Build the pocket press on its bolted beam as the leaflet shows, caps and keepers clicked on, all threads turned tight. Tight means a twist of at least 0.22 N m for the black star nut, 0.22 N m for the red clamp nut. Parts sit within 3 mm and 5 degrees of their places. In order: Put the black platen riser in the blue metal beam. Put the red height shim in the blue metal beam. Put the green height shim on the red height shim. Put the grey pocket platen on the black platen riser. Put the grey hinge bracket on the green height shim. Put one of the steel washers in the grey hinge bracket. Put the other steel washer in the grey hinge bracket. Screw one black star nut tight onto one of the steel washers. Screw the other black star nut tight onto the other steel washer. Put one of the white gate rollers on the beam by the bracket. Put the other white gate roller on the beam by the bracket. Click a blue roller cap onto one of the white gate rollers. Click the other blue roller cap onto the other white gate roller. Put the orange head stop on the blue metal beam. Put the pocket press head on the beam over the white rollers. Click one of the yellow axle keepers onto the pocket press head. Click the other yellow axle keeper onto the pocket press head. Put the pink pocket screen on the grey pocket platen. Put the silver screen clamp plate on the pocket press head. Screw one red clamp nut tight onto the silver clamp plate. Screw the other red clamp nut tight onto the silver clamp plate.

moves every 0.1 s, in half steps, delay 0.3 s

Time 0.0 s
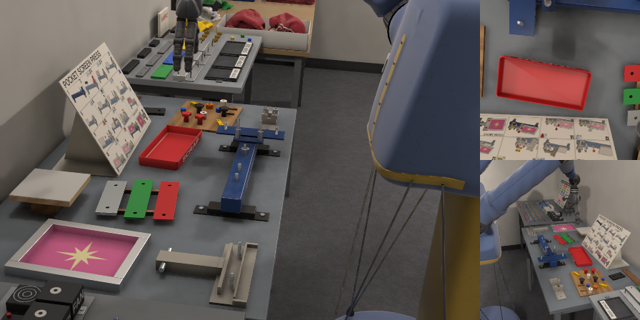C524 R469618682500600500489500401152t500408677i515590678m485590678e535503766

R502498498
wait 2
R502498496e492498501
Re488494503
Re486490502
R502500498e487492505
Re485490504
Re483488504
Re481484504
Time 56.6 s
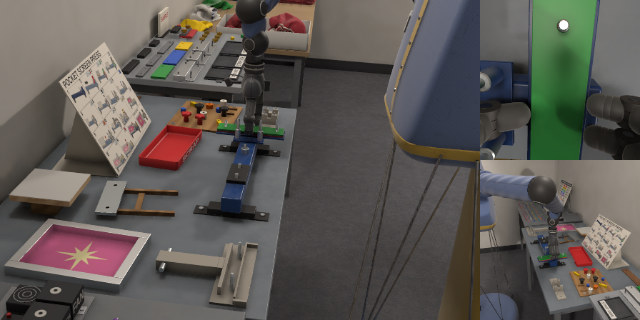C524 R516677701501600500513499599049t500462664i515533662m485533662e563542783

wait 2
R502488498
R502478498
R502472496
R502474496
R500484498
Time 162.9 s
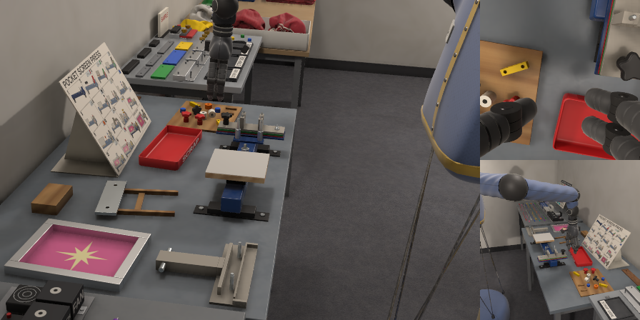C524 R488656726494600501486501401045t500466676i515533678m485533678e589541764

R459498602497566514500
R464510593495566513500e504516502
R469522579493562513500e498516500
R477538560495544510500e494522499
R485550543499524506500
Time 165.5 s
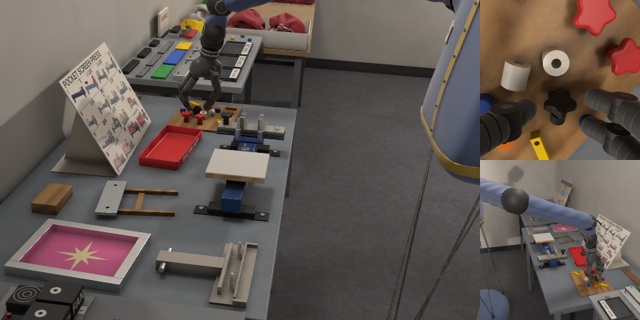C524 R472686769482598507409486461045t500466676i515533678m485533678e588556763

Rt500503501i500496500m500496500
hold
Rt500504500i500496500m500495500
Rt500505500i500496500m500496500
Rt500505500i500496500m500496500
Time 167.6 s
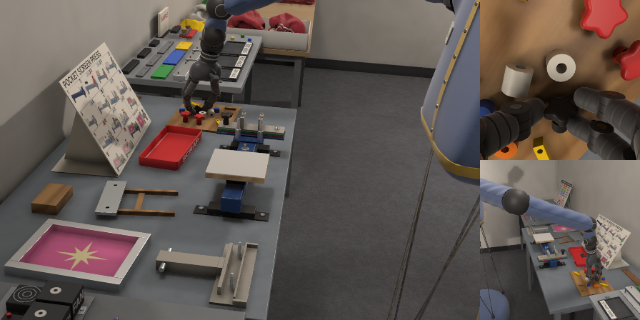C524 R472688769483598507409487461023t500475677i515522678m485518678e587557763

Rt500508498i500496499
Rt500506499i500498500m500492498
hold
Re498516498
Rt500507498i500497499m500492497e500526498
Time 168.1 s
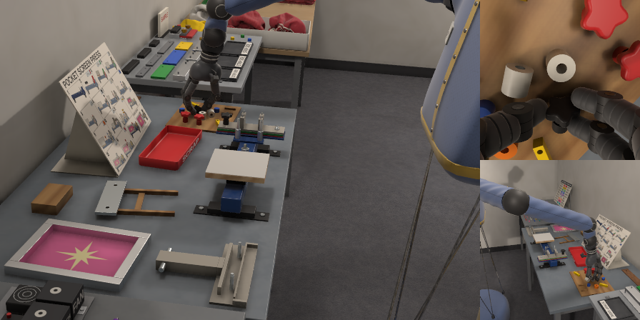C524 R472688769482598507409486461020t500477676i515520677m485518678e587557763

Re502532498
Re502532498
Re504538498
Re504536498
Rt500508497i500496498m500491496e504532498
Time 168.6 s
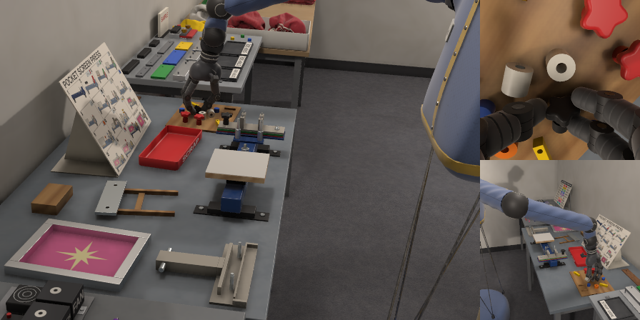C524 R472688769482598507409486461020t500477677i515520678m485518679e588560763

Rt500507498i500497499m500491497e502534496
Rt500508498i500496499e502532496
Rt500506498i500498499m500492497e502530496
Ri500498500e502532496
Re503534494
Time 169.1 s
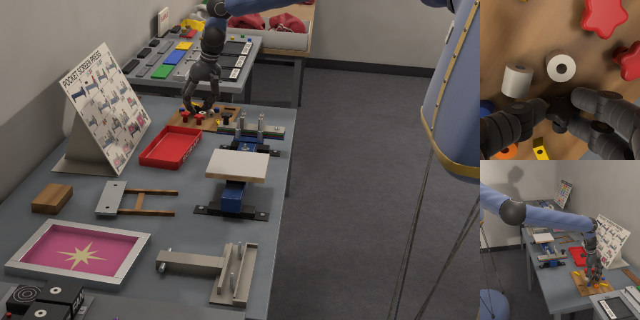C524 R472688769482598507409486461020t500477676i515520677m485518678e591568764

Re501532494
Re501532494
Re501538492
Re501536492
Re499534492
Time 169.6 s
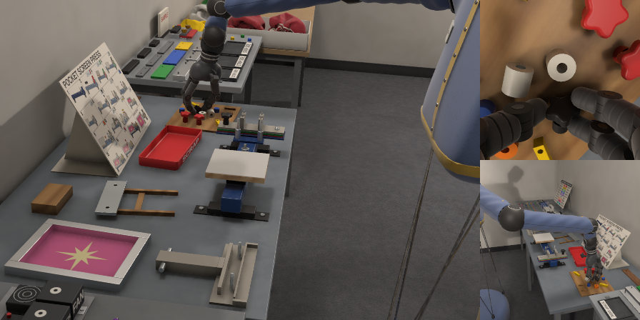C524 R472688769482598507409486461020t500477676i515520678m485518678e593575763

Re499534492
Re499536490
Re499536490
Re499534490
Re497538488
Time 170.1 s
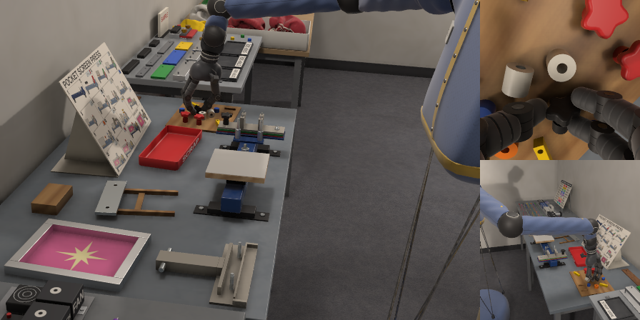C524 R472688769482598507409486461020t500477676i515520678m485518678e594583762

R502498498t500507498i500497499m500490497e497536488
Rt500506498m500491497e497534488
R502490496t500507498i500496499m500490497e497528490
R504476498t500509497i500496498m500489496e497514494
R508460499502496502500t500506498i500498499m500492497e506494505
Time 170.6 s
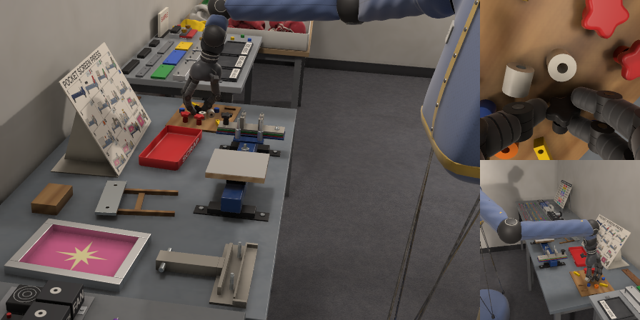C524 R472688769482598507409486461020t500477676i515520678m485518678e595591760

R518448502502488504500
R526452505501472508500i500499500
R526466505502454514500m500491497
R523482507504440517500t500507498i500498500m500490497
R523488507506434519500t500508497i500497499m500489496
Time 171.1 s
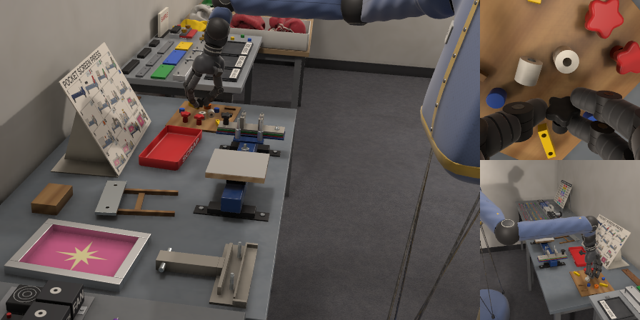C524 R474680769480598507412485456020t500477676i515519677m485518678e599592761

R523492507508434519500t500509497
R527494507510434521500i500496499
R529494507512434521500m500488496
R531494507516434520500
R531496507518436520500
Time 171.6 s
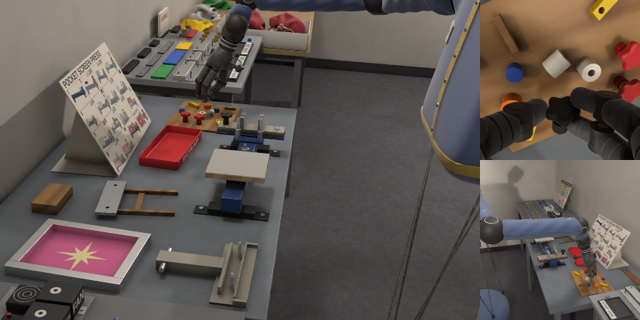C524 R480677771465594497450478416019t500477676i515519677m485518678e617584768

R532498505518436520500
R531498507520438520500
R531496507524438521500
R531496507526440521500
R532496505528440519500
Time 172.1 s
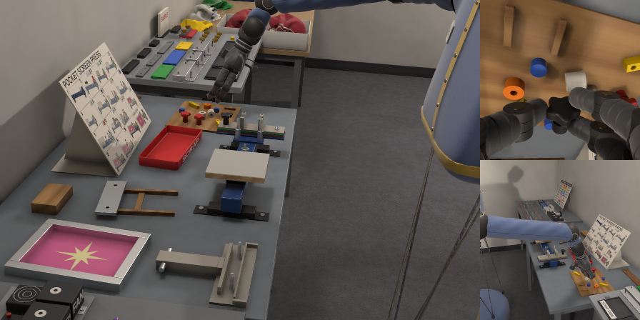C524 R488677773454588486509489401018t500477676i515518677m485518678e631575772

R532498505530442519500
R530498505532442520500
R529496507534444520500
R532496505536444520500
R532496505538446520500
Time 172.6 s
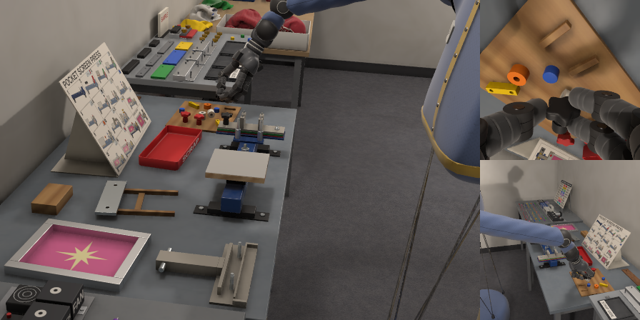C524 R495677775449584481559518421018t500477676i515518677m485518678e641566773

R532496505540448520500
R530496503540450520500
R532498505542452521500
R530498503544452521500i500499499
R532498505546454521500
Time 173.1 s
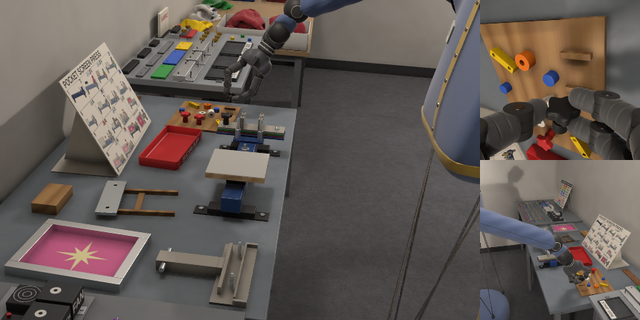C524 R503677777444581482581550469018t500477676i515517677m485518678e648557774

R530496503548454521500
R532498503550456519500
R532496505552460520500
R532498503552462522500
R532498505552462522500
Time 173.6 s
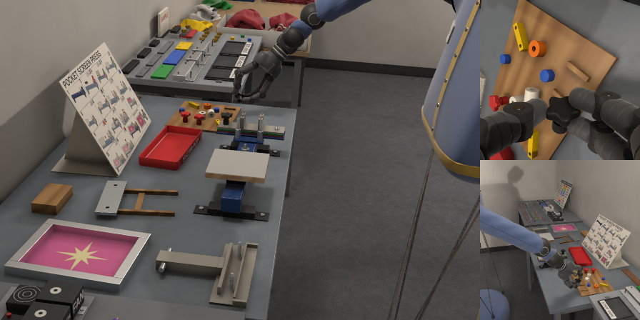C524 R510677778436576488571565528018t500477676i515518677m485518678e654547773

R532498503554464522500e508494499
R532498505556466522500
R532498503558468522500
R528502501548474517500
R516500500527486511500
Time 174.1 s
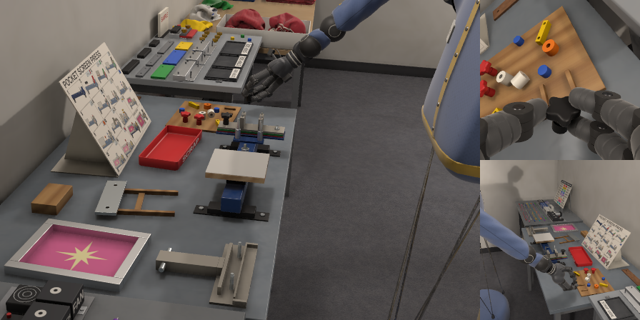C524 R518677780425566499542549576018t500477676i515518677m485518678e657539773

R506498499512494505500
hold
R502496496504498502500i500499500m500487495
R502496498504498502500
R504496498504498502500
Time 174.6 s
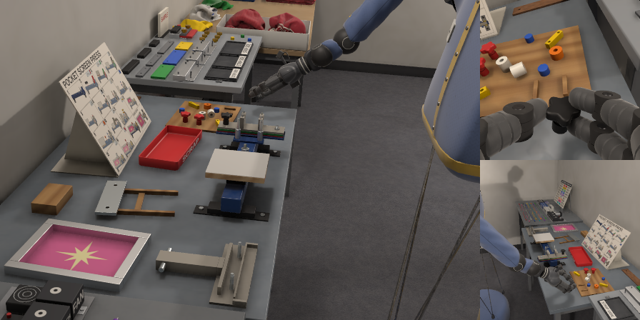C524 R522677781418557504524527593018t500477676i515518677m485518678e658538773

R504496498504500502500
R504496498506498503500
hold
R502496498504498502500
R504498498504498502500
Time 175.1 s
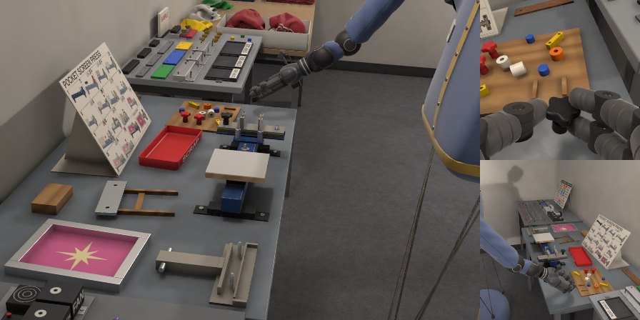C524 R522677781417556505523525594018t500477676i515518677m485518678e658538773

R504498498506498503500
hold
R504496498504498500500
R504496498506498501500
R504496498506498503500
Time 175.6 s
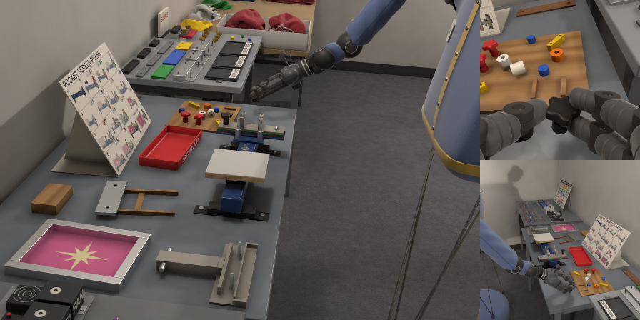C524 R523677782416554506520521596018t500477676i515518677m485518678e658539773

R504498496504498502500
R504498498504498502500
R502496498504498502500
R502496498504498502500
R504496500506500501500
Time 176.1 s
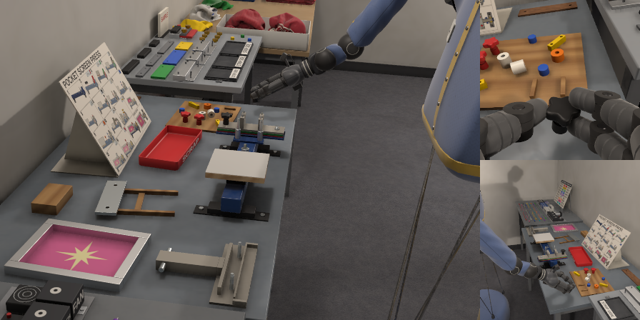C524 R523677782415553506518518597018t500477676i515518677m485518678e657539773

R506494503506500501500i500500501e488498501
R506494503506498503500e478494502
R506496501e476492501
R504496498504498502500e476494501
R502498496504498502500e476498501
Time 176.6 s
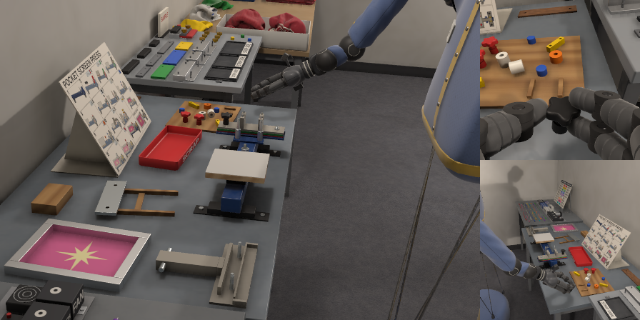C524 R524677782415552507517514598018t500477676i515518677m485518678e657539773

R501498494506498503500e472502503
R504496498506498503500e476498501
R508494505506498503500e472496501
R508494505e466494500
R506492503506500501500e466494500
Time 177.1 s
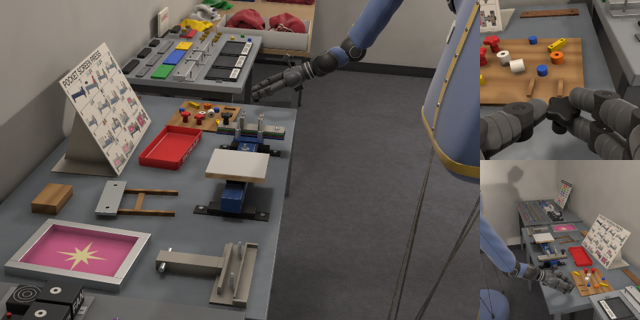C524 R524677782414550508515510598018t500477676i515518678m485518678e650536773

R502498498506500503500e468502501
R500500496504498502500e464504500
R499502490e460508500
R499500492504498502500e466508500
R502498496504498502500e474506499
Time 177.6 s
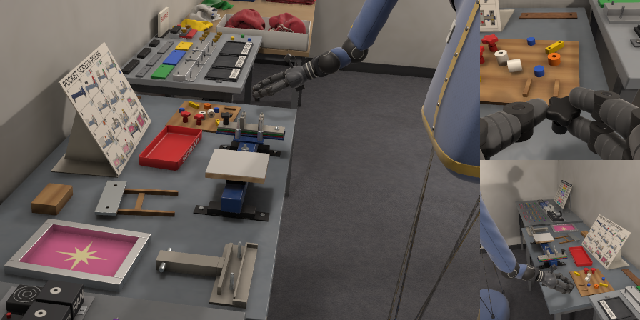C524 R525677783413548509514506599018t500477676i515518678m485518678e640532773

R506496501504498502500e478510500
R504496498504498502500e480510500
R502496498506498501500e478510500
R502498496e476508497
R503498494504498502500e472508497
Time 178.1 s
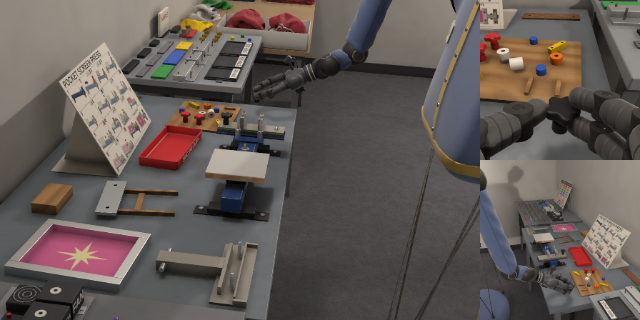C524 R525677783412547509512504599018t500477676i515518678m485518678e630531772

R503498494504498502500e476514499
R502496498504498502500e478514500
R504496502506500503500e470508497
R504496500506500503500e464508494
R502496498504498502500e472512497
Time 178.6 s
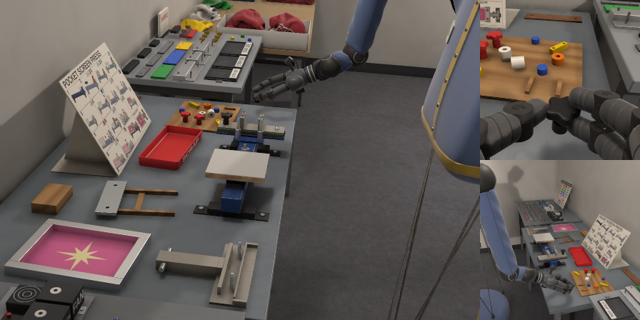C524 R525678782412546509510500599018t500477676i515518678m485518678e622530771

R502498496504498502500e472514497
R502498496504498502500e470516497
R505504494e468518495
R504514496e482530500
R508528497e492540503
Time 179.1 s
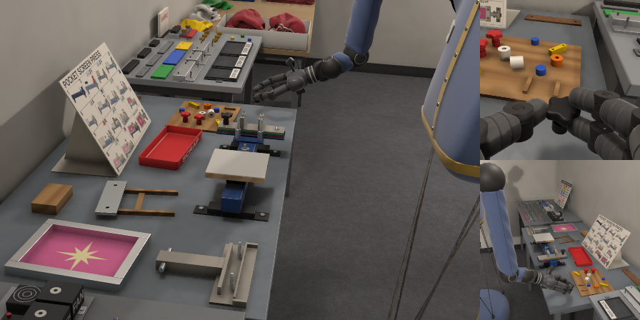C524 R526678783411544510509497600018t500477676i515518678m485518678e612530769

R506528499e499544506
R506526499e500540504
R502516498e510528505
R500512498500500498500e515522506
R500506500e517516506
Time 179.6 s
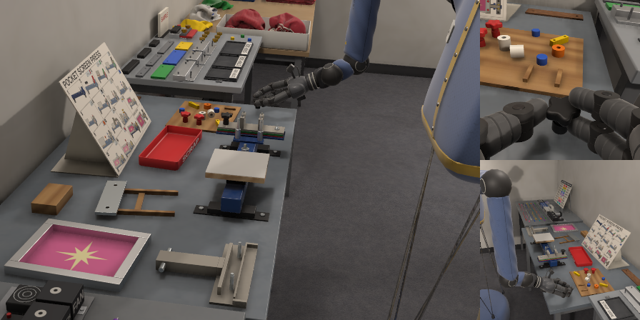C524 R527684783410543509509496600018t500477676i515518678m485518678e607536769

R502504500e517516506
hold
hold
hold
R500496496
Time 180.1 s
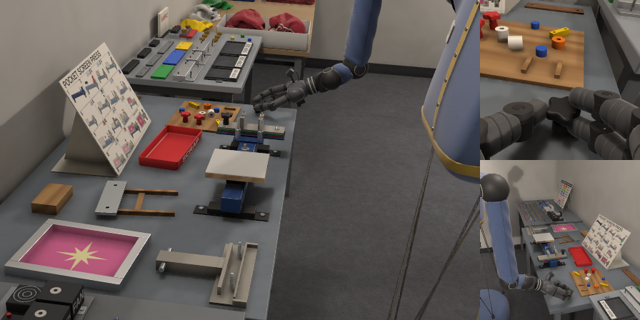C524 R527688783411544509509496600018t500477676i515518678m485518678e609540770

Rt500507498m500488495
Rt500503499m500495498
Rt500499500m500501500
R502496498t500498500i500502500m500502500
Rt500497500i500504500m500503500
Rt500496500i500505500m500504500
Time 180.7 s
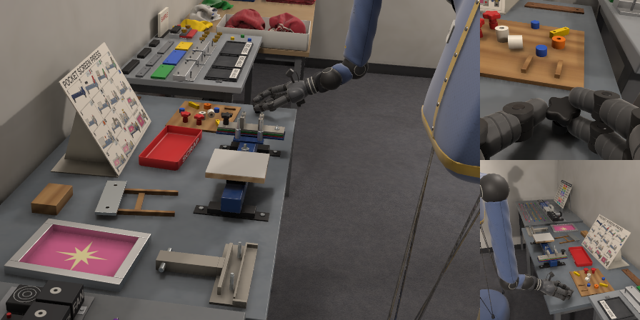C524 R526688783411544509509496600019t500477676i515518678m485519678e610540770

Rt500491500i500512500m500513500
Rt500492500i500515500m500516499
Ri500515500m500515499
Ri500511500m500510499
hold
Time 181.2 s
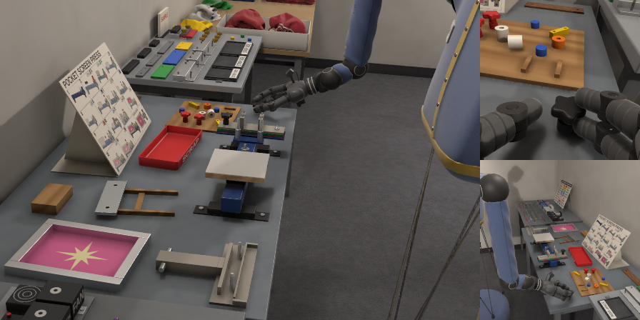C524 R526688783411544509509496600035t500469677i515526678m485527678e610540770

Rm500502500
Ri500499500m500499500
Ri500498500m500498501
Ri500497500m500497501
Ri500496500m500496501
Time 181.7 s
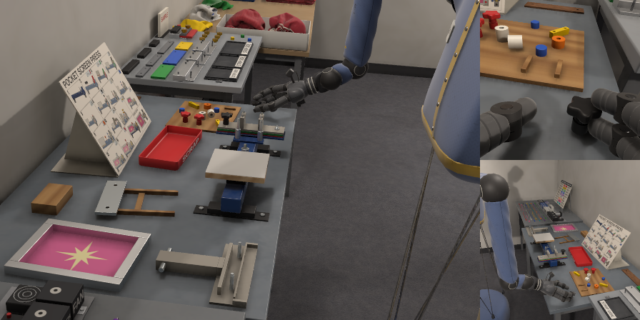C524 R526688783411544509509496600051t500466677i515540678m485539677e610540770

Ri500496500m500496500
Ri500496500m500496500
R502494498m500497500
R504484496i500498500e486500497
R507472495m500498500e477490493
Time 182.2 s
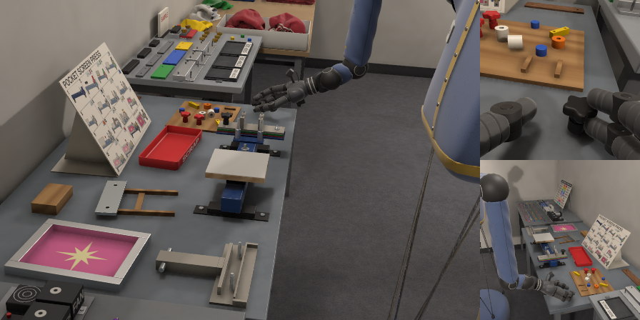C524 R526688783411544509509496600047t500466676i515535678m485535678e610540770

R507458495502500502500m500499500e477478491
R509448495502500500500e500466496
R507448495501500494500e503444492
R498454496498500486500i500500501e499432488
R494470497497500472500e480412476
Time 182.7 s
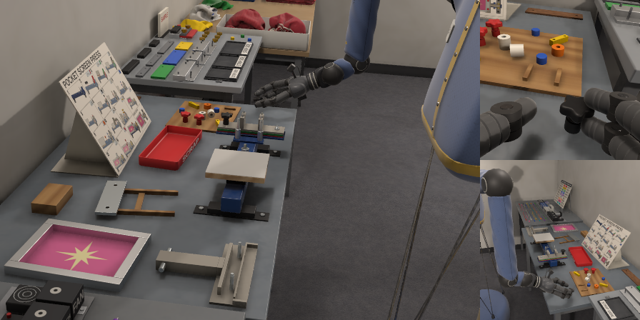C524 R528682783411544510509496600044t500466676i515533678m485532678e605536768

R492482499494500459500e468398464
R492486499495500451500m500501500e465392456
R494488499494502445500e469394452
R494486501494502439500e469406452
R492486501493502435500i500500499e442424445
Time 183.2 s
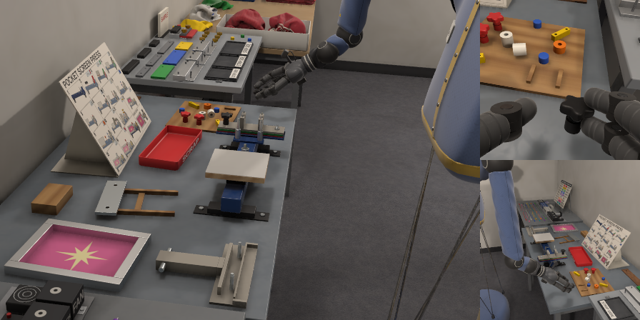C524 R527675782423563508508497600044t500466676i515533679m485532678e602514763

R488486501493502433500e399446431
R484490498493502433500e394476438
R484494498493502433500e414506459
R490492499494502445500e438524479
R494494499496500461500e453530489
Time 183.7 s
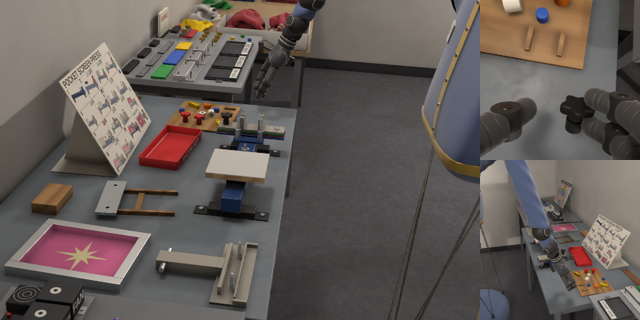C524 R526673783465594504508499600045t500466676i515533678m485533678e590491749

R498496498498500478500
hold
hold
hold
hold
